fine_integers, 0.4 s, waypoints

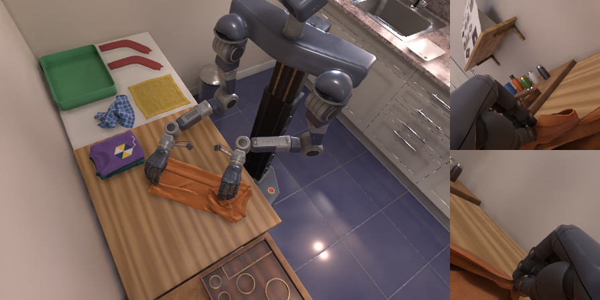R 545 -189 844, 59 22 -77, 73 27 63, 0, tips 13 43 124, 21 50 125, 2 49 126, -13 47 122, -27 49 109. L 425 77 875, 61 22 -76, -71 -26 -65, 0, tips 15 -41 125, 22 -52 126, 5 -51 126, -13 -47 122, -28 -49 109. Base. Camera 846 295 1945, -48 -27 -84, -62 78 10
54531,-18864,84360,15107,21728,7783,0,1301,4274,12424,2076,5008,12522,163,4917,12603,-1259,4682,12158,-2709,4875,10910,42454,7670,87531,-20577,14365,-5315,0,1487,-4103,12494,2223,-5233,12625,525,-5082,12583,-1273,-4709,12151,-2758,-4891,10899,0,0,0

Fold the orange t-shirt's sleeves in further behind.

53744,-19259,83775,14854,21358,8258,0,1950,7466,10692,1941,3354,11655,473,3835,11993,-1251,4754,12159,-2747,4947,10909,40664,6995,86224,-20562,14364,-5322,0,1970,-7533,10648,1910,-3181,11725,480,-4093,12057,-1266,-4712,12113,-2749,-4888,10900,5,-15,0
